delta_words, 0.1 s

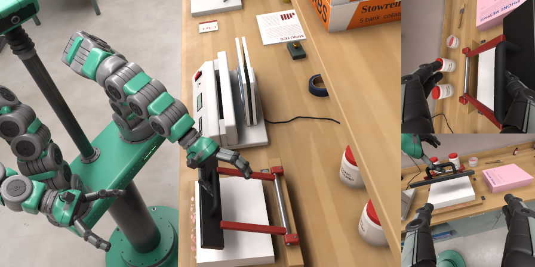R -363 798 476, 87 48 -10, -15 7 -99, 126, tips 0 -75 146, 12 74 147, -12 74 147. L -51 807 559, 59 65 -48, -75 66 -3, 106, tips 0 67 143, 12 -56 146, -12 -56 146. Camera 1965, -12 73 68, 99 16 0

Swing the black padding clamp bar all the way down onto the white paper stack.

R right 0 L left 17 down 33 tipaway 0 close 16t500488503i500502500m500502500
